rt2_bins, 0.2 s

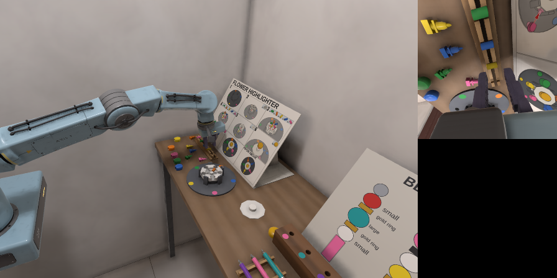R 787 123 48, 9 1 -100, 100 0 9, 26. Base. Camera 403 -667 596, 38 77 -51, 90 -43 3

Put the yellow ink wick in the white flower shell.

0 128 128 128 128 128 128 165 128 128 128
